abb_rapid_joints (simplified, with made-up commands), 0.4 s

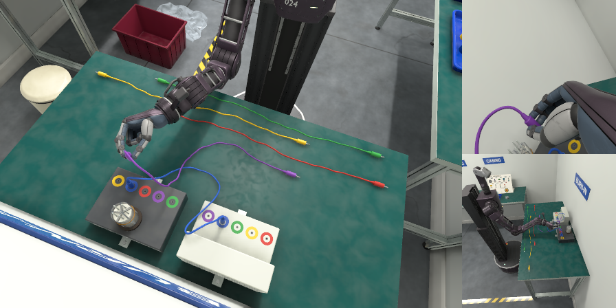R joints 25 4 7 97 -36 -44 110, 643 -300 185, 98 8 -18, 10 -99 9, 7, tips 12 29 104, 20 49 106, 5 48 105, -9 35 47, -18 35 43. Torso joints 639. Base. Camera 848 -58 713, -44 -5 -90, -23 97 6
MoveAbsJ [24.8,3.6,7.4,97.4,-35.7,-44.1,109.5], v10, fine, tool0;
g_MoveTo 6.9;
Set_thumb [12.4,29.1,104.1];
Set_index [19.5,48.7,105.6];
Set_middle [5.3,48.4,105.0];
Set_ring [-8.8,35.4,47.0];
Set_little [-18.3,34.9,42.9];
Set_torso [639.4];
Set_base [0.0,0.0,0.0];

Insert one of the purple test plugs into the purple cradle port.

MoveAbsJ [29.1,-0.6,-1.6,77.9,-66.4,-43.2,149.3], v200, fine, tool0;
g_MoveTo 0.0;
Set_thumb [15.3,52.3,94.2];
Set_index [17.4,36.0,100.5];
Set_middle [4.4,38.4,100.2];
Set_ring [-9.0,35.6,46.8];
Set_little [-17.9,34.9,42.8];
